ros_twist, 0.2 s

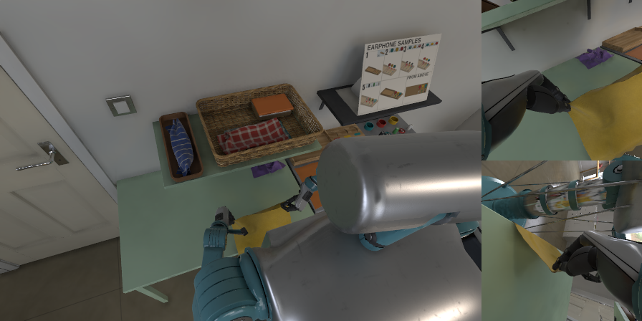R 321 -121 164, 39 46 -80, -82 57 -7, 0, tips 10 50 121, 20 40 122, 3 54 127. L 321 123 164, 0 -40 -91, -100 0 0, 0, tips 15 -42 126, 22 -49 125, 6 -47 125. Base. Camera -12 260 1095, 53 -24 -81, -33 -94 6

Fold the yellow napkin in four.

right_twist: {linear: {x: 0.047, y: -0.001, z: -0.029}, angular: {x: 0.01, y: -0.19, z: 0.01}}
right_gripper: {position: 0.000}
right_thumb: {thumb_x: 0.000, thumb_y: 0.000, thumb_z: 0.000}
right_index: {index_x: 0.000, index_y: 0.000, index_z: 0.000}
right_middle: {middle_x: 0.000, middle_y: 0.000, middle_z: 0.000}
left_twist: {linear: {x: 0.046, y: 0.001, z: -0.028}, angular: {x: 0.00, y: 0.00, z: 0.00}}
left_gripper: {position: 0.000}
left_thumb: {thumb_x: 0.000, thumb_y: 0.000, thumb_z: 0.000}
left_index: {index_x: 0.000, index_y: 0.000, index_z: 0.000}
left_middle: {middle_x: 0.000, middle_y: 0.000, middle_z: 0.000}
cmd_vel: {linear: {x: 0.000, y: 0.000}, angular: {z: 0.00}}
